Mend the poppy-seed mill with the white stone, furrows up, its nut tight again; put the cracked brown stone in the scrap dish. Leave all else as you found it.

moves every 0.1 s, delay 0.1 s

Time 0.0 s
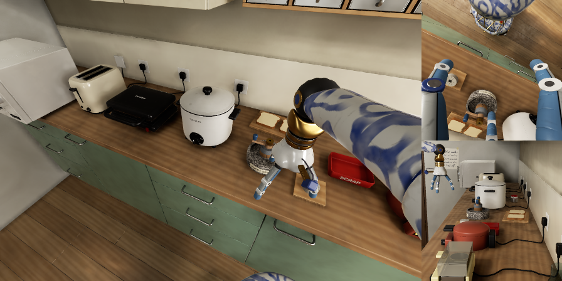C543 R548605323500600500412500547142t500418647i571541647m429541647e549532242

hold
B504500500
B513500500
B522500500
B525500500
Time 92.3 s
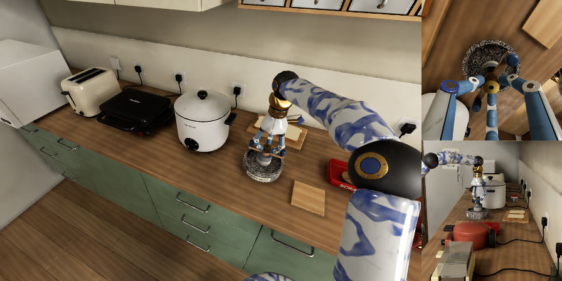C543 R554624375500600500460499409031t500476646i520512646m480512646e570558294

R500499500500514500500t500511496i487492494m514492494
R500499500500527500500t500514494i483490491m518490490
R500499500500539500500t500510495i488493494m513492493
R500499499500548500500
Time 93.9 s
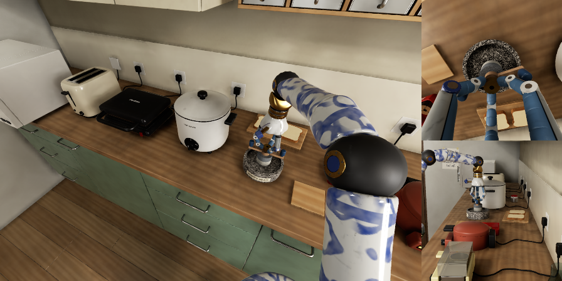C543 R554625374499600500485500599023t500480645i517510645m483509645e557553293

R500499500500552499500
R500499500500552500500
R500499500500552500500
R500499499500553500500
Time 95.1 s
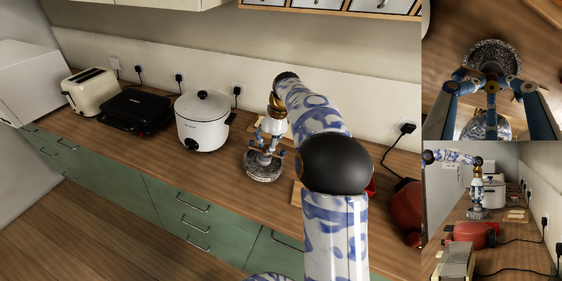C543 R554625374499600500578500437023t500480645i517509645m483509645e546553293

R500499499499542500500
R500499499500531500500
R500499499500517500500
Rt500510496i488494494m512494494
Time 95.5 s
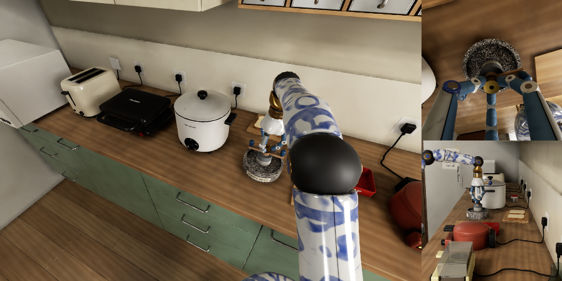C543 R554625374499600500525500403023t500480645i517509645m483509645e543554294

R500499500500501500500i487493493m513493493
Ri488493494m512493494
Rm512493494
hold
hold
R500498499
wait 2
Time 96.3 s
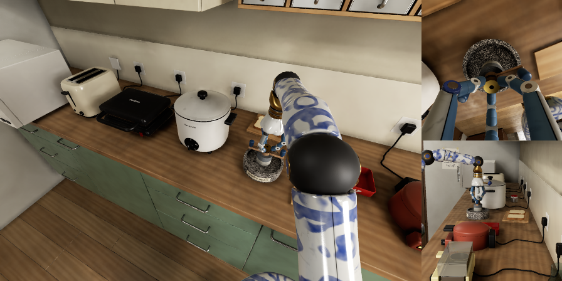C543 R554625374499600500520500402023t500480646i517509645m483509646e542554294

Rt500508497i491495496m509495496
R500498500500499500500t500503499i497498499m503498499
R500497500t500499500i501500500m499500500
R500497499500498500500t500499500i501500500m499501500
R500497499500492500500t500498499i501501499m499501499
R501499500500482500500t500498500i501501500m498501500
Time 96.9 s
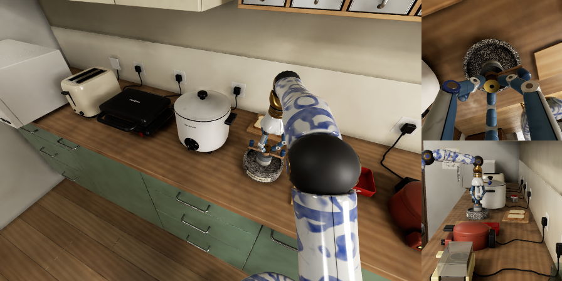C543 R554624374499600500522500402027t500478646i519510646m481510646e542554294

R501499500500467500500t500494500i505503500m495503500
R500499500500454500500i506504501m494504501
R500499500500448500500t500495501
R500500500501447500500
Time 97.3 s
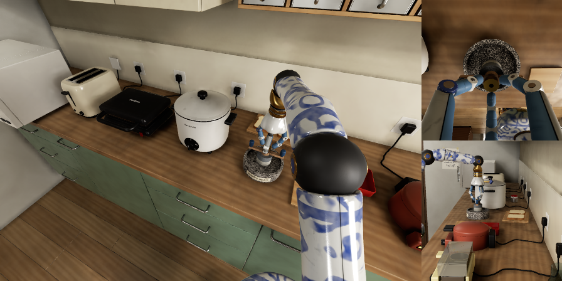C543 R554624374499600499564500423037t500473646i522513646m477512646e545554294

R501500500501447500500i502501500
R501499499500447500500t500499500m499501500
R500499500500446500500
R500499500500446500500
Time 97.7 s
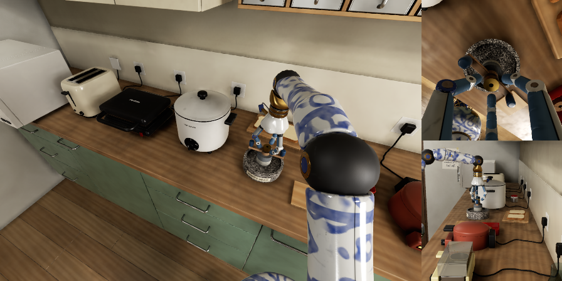C543 R554624374500600500600500494043t500470647i525515646m475514647e548553293

R501499500500447500500
R501500500500447500500
R500500500500447500500
R499500500500447500500
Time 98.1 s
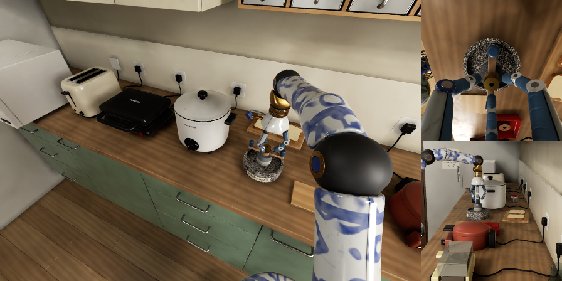C543 R554624374500600500573500569044t500470647i526515646m474515647e552553293

R500500500500447500500
R500500499499447500500
R500500499499447500500
R500500500500447501500
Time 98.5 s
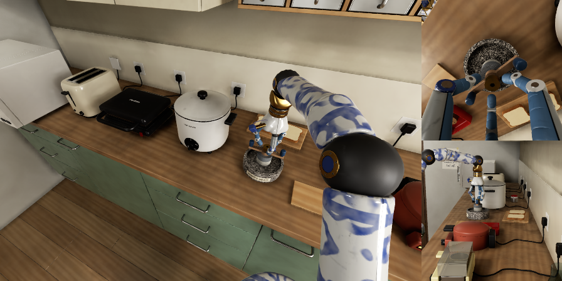C543 R554624374500600500500500600044t500470647i526515646m474515647e556553293

R500500500500447501500
R500500500500447500500
R500500500500447500500
R500500500500447500500
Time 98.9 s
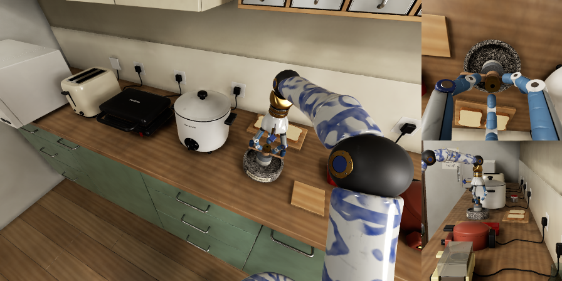C543 R554624374499600500427500569044t500470647i526515646m474515647e560554293

R500500500500447500500
R499500500500447500500
R500499500500446500500
R500500500500447500500
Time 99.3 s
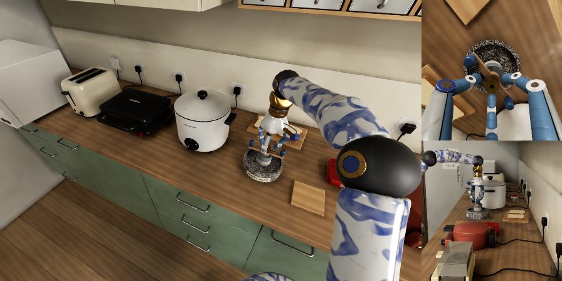C543 R554624374499600500400499495044t500470647i526515646m474515647e563555293

R500501500500447500500
R500501500500448500500
R500501499500457500500
R500501499500468500500
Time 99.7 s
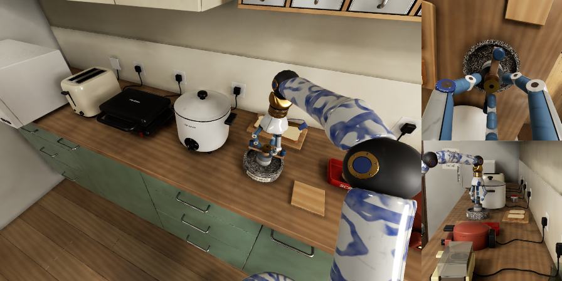C543 R554624374500600500435500424044t500470647i526515646m474515647e567556294

R500500500500483500500
hold
R500500500500499500500
hold
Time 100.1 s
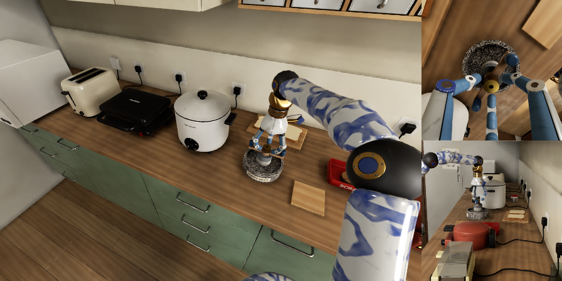C543 R554624374500600500460500408044t500470647i526515646m474515647e569557294

hold
R500500500500501500500t500503500i498499501m503498500
R500501500t500505500i493496501m505497500
R500501500500501500500t500505500i492495500
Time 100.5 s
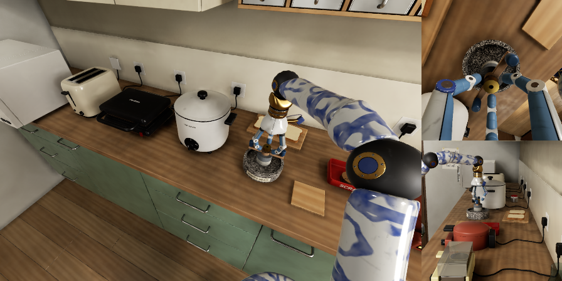C543 R554624374500600500461500408043t500470647i526515646m475515647e569557294

Rt500505500i495497500m505497500
R500500500500501500500t500505500i496498500m505497500
R500500500500503500500t500502499i497498499m503498499
R500500500500514500500t500507497i490494495m509495495
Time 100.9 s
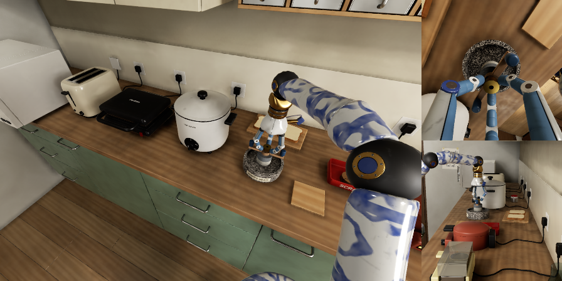C543 R554625374500600500459500409029t500477647i519511647m480511647e569557294

R500500500500527500500t500511495i484491492m515491492
R500499500500539500500
R500499500500548500500t500510496i485493492
R500499500500552500500t500512495i483492491m515490492
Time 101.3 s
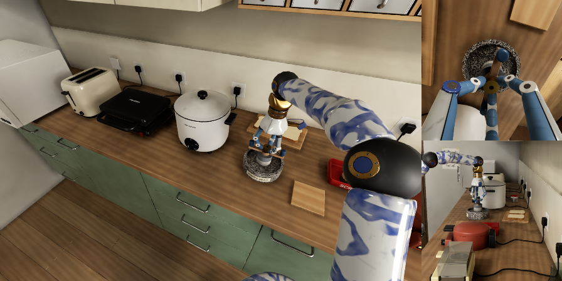C543 R554625374500600499428499430024t500480646i517509646m482511646e567556294

R501499499500552500500t500513494i481490489m517489490
R501499499500552500500t500515493i479489488m519488489
R500499500500552500500
R500499500500552499500
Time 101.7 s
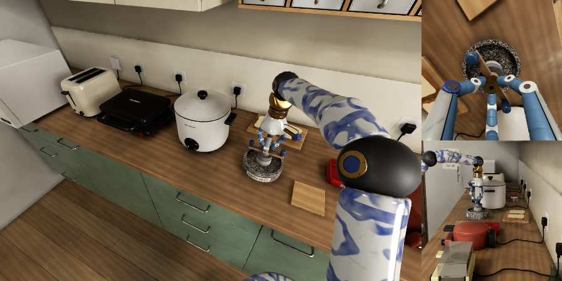C543 R554625374499600499400499502023t500480645i516509646m482511646e563555293

R501499499500552499500
R501499499500553500500
R500499499500553500500
R500499499500552500500
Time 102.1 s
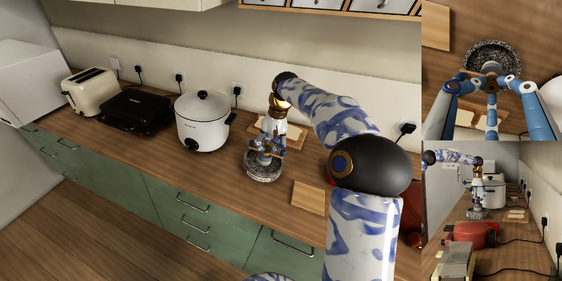C543 R554625374499600500432500573023t500481645i516509646m483511646e559554293

R501499499500552500500
R501499499500552500500
R500499499500552500500
R500499499500553500500
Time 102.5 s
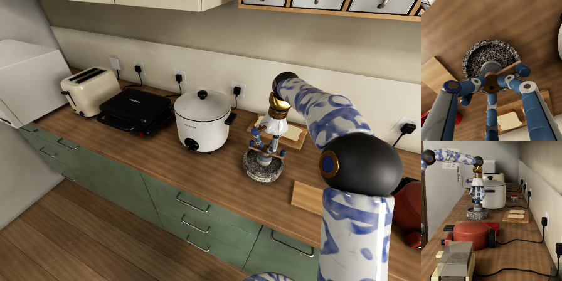C543 R554625374499600500505500600023t500481645i516509646m483511646e555553293

R500499499500553500500
R500499499499552500500
R500499499499552500500
R500499499500552499500i478490487
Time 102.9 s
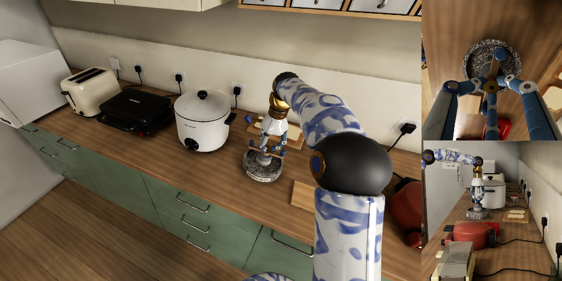C543 R554625374499600500575501566023t500480645i517509646m483511646e551553293

R500499499500552499500
R500499499500552500500
R500499499500552500500
R500499499500553500500
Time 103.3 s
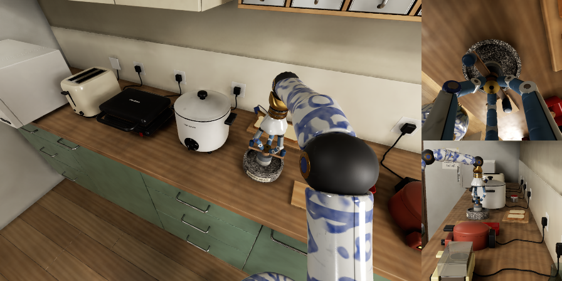C543 R554625374500600500600500492023t500480645i516509646m483510646e547553293

R500499499500553500500
R499499499499552500500
R499499499499550500500
R499499499500542500500
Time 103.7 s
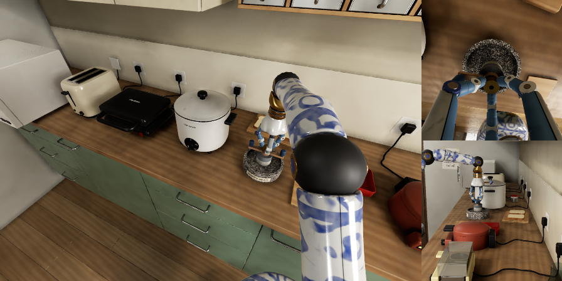C543 R554625374500600500564500423023t500480646i516509646m483510646e544554294

R499499499500532500500
R500499499500517500500
R500499499500505500500
hold
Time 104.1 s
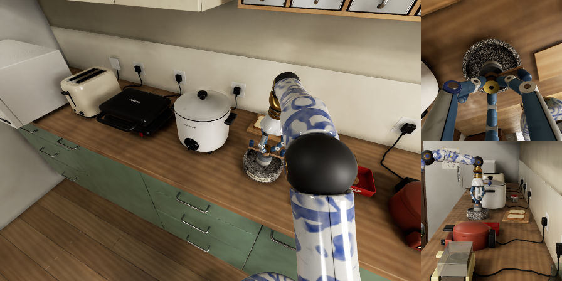C543 R554625374500600500521500402023t500480646i516509646m483510646e541554294

hold
Rt500507497i489495495m510494496
R500499500500499500500t500499500i499500500m501500500
R500498500i501500500m499500500
R500497500500498500500t500499500i501501500m499501500
R500498500500491500500t500499499i501501499m499501499
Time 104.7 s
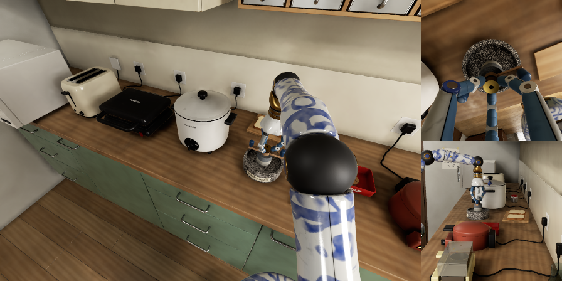C543 R554625374500600500521500402026t500478646i518510647m481511647e541554294

R500499500500482500500t500497499i502501499m498501499
R500499500500467500500t500493501i508504500m494503500
R500499499500454500500t500494501i508504500
R501499499500448500500
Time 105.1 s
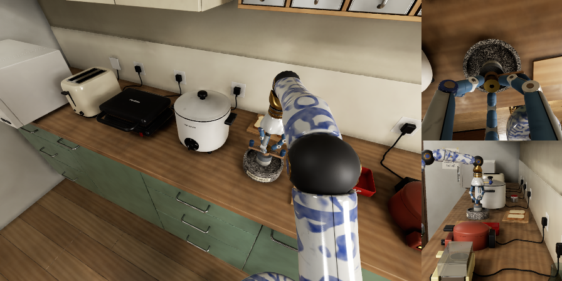C543 R554624375500600500548500412033t500475645i521512646m479512646e543554294

R501499500500447500500t500498500i502502500
R500499500500447500500
R500499500500447500500
R500499500500447501500
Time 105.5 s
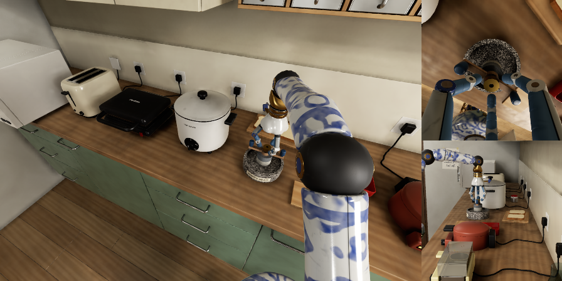C543 R554624374500600499596500474043t500471646i526515646m475514646e547553293

R501499500500447501500
R501499500500446500500
R500499500500446500500
R500500500500447500500
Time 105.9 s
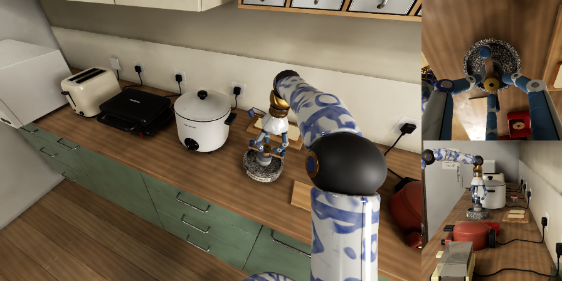C543 R554624374500600499585500553043t500470646i526515646m475514646e551553293

R500500500500447500500
R500500500500447500500
R500500500500447501500
R500500500500447501500
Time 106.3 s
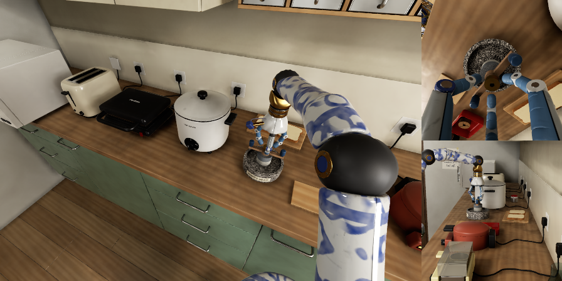C543 R554624375500600500520500598043t500470646i526515646m475514646e554553293

R500500500500447500500
R499500500500447500500
R500499500500447500500
R500499499500447500500
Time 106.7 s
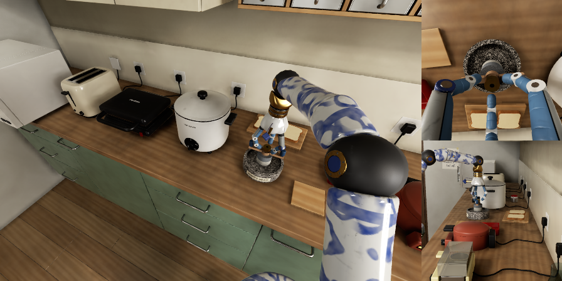C543 R554624375499600500443500582043t500470646i526515646m475514646e558554293

R500500499500447500500e512503500
R500501500500447500500
R500500500500447500500
R499499500500447500500
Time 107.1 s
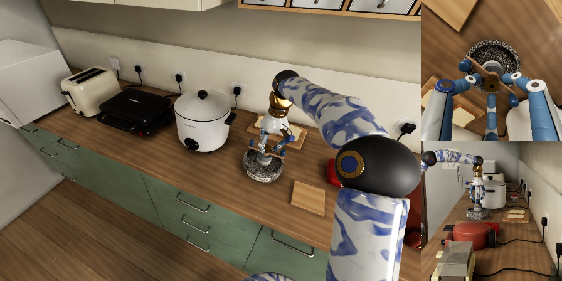C543 R554624374500600500401500515043t500470646i526515646m475514646e563555293

R500500500500446500500
R500501500500447500500
R500501500500449500500
R500501500500457500500
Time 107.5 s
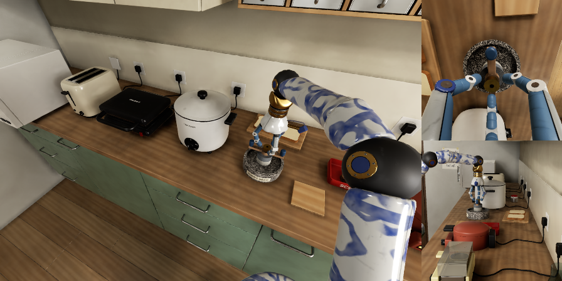C543 R554624374500600500422500438043t500470646i526515646m475514646e566556294

R500501500500468500500
R500501500500483500500
R500500500500495500500
hold
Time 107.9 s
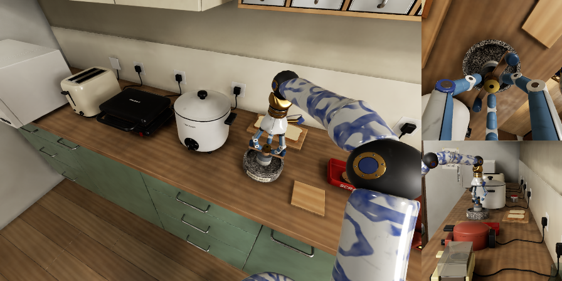C543 R554624375500600500460500408043t500470646i526515646m475514646e569557294

R500500499500500500500
hold
hold
Rt500502500i499499500m502499500
R500501500t500507500i494496500m507496500
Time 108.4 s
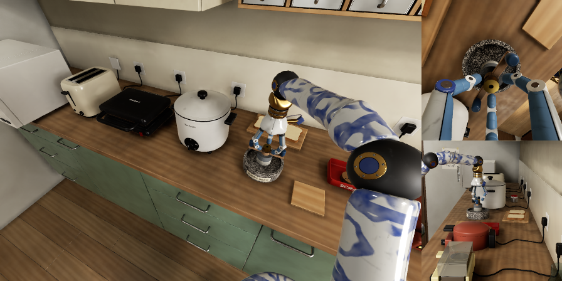C543 R554624374500600500460500408043t500470646i526515646m475514646e569557294

R500501500500501500500t500503500i498499500m501500500
R500501500t500505499i493496498m507497498
R500500500500501500500t500501500i499499500m502499500
R500500500500503500500t500504501i497498501m503498501
